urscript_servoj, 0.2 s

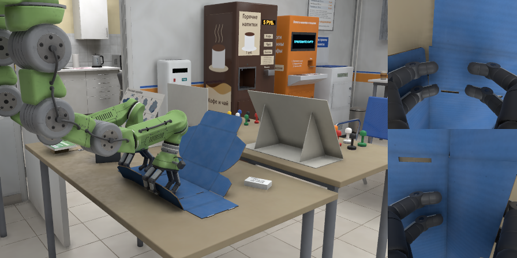R joints -10 1 48 46 119 151 -56, 457 -127 9, -32 -3 -95, -95 -5 32, 28, tips 19 -21 129, 18 23 130, -18 22 130, -18 -22 130. L joints -12 -1 37 69 136 131 -30, 505 96 16, 1 -6 -100, 100 8 1, 37, tips 19 27 130, 18 -26 130, -18 -27 130, -18 27 130. Torso joints 698. Base. Camera -209 -1155 510, 61 76 -22, 78 -62 0
servoj([-0.1683, 0.0235, 0.8420, 0.8008, 2.0752, 2.6383, -0.9699]) # right
rq_move(199) # right
set_thumb([0.019, -0.021, 0.129]) # right
set_index([0.018, 0.023, 0.130]) # right
set_middle([-0.018, 0.022, 0.130]) # right
set_ring([-0.018, -0.022, 0.130]) # right
servoj([-0.2054, -0.0158, 0.6467, 1.2056, 2.3668, 2.2820, -0.5251]) # left
rq_move(179) # left
set_thumb([0.019, 0.027, 0.130]) # left
set_index([0.018, -0.026, 0.130]) # left
set_middle([-0.018, -0.027, 0.130]) # left
set_ring([-0.018, 0.027, 0.130]) # left
set_torso([0.698])
set_base([0.000, 0.000, 0.0000])

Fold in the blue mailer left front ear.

servoj([-0.1649, 0.0405, 0.8224, 0.7769, 2.0838, 2.6384, -0.9772]) # right
rq_move(244) # right
set_thumb([0.019, -0.014, 0.130]) # right
set_index([0.018, 0.017, 0.130]) # right
set_middle([-0.018, 0.018, 0.130]) # right
set_ring([-0.018, -0.016, 0.130]) # right
servoj([-0.2663, 0.0355, 0.5960, 1.1770, 2.3927, 2.2390, -0.4340]) # left
set_index([0.018, -0.027, 0.130]) # left
set_ring([-0.018, 0.027, 0.131]) # left
set_base([0.000, 0.000, 0.0002])
